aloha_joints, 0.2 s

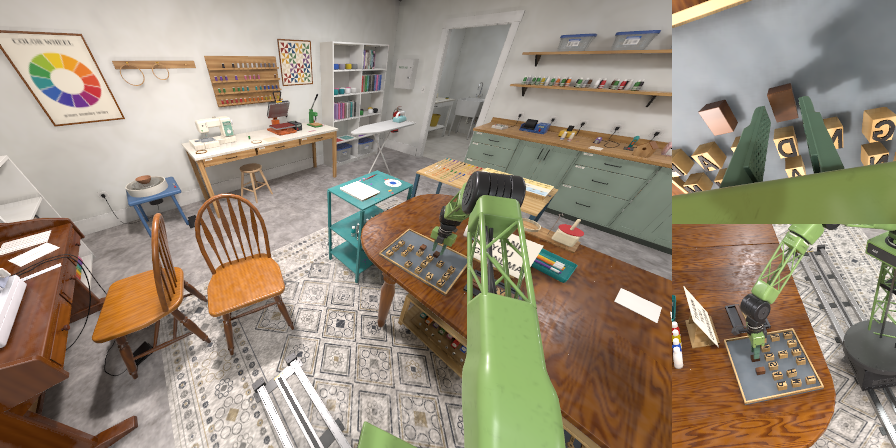R joints -3 65 70 0 44 26, 1060 55 32, 0 0 -100, -39 -92 0, 33. Torso joints 702. Base. Camera 20 228 879, 75 31 -59, 38 -93 0
[-0.054, 1.138, 1.228, 0.005, 0.774, 0.456, 0.32, 0.702, 0.000, 0.000, 0.000]

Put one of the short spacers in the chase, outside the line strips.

[-0.054, 1.149, 1.226, 0.005, 0.764, 0.455, 0.32, 0.702, 0.000, 0.000, 0.000]
